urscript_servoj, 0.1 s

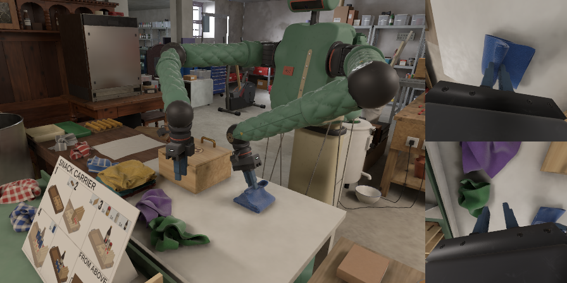R joints 92 14 -108 79 -86 73 -54, 857 76 181, 0 0 -100, -88 -47 0, 30. L joints 90 31 -123 118 77 -86 99, 575 152 75, -6 41 -91, 13 -90 -42, 12. Torso joints 786. Camera 1325 798 616, -60 -72 -35, -77 63 2
servoj([1.5977, 0.2484, -1.8768, 1.3866, -1.4949, 1.2763, -0.9406]) # right
rq_move(186) # right
servoj([1.5783, 0.5494, -2.1449, 2.0646, 1.3394, -1.4998, 1.7215]) # left
rq_move(228) # left
set_torso([0.786])

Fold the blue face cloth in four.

servoj([1.5578, 0.5012, -2.1485, 2.0254, 1.3534, -1.5268, 1.7331]) # left
rq_move(242) # left
